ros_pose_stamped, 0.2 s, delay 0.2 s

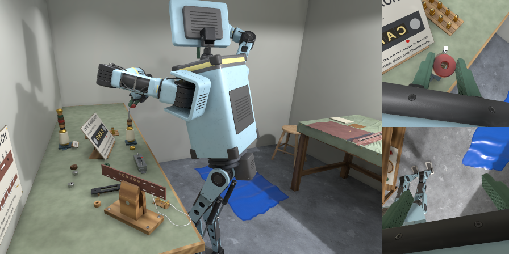R 326 -427 542, 0 0 -100, 0 -100 0, 110. L 524 64 269, 71 -6 -71, -10 -100 -1, 34. Base. Camera -532 1085 625, 50 -80 -33, -84 -54 2
right_pose: {position: {x: 0.3262, y: -0.4266, z: 0.5423}, orientation: {x: -1.000, y: 0.000, z: -0.001, w: 0.000}}
right_gripper: {position: 0.1100}
left_pose: {position: {x: 0.5236, y: 0.0643, z: 0.2694}, orientation: {x: 0.922, y: -0.047, z: 0.384, w: 0.012}}
left_gripper: {position: 0.0341}
base: {forward: 0.0000, left: 0.0000, turn_left: 0.000}

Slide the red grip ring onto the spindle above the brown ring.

right_pose: {position: {x: 0.3259, y: -0.4265, z: 0.5425}, orientation: {x: -1.000, y: 0.000, z: -0.001, w: 0.000}}
left_pose: {position: {x: 0.5409, y: 0.0624, z: 0.2678}, orientation: {x: 0.922, y: -0.048, z: 0.384, w: 0.013}}
left_gripper: {position: 0.0216}
base: {forward: -0.0002, left: 0.0000, turn_left: 0.000}
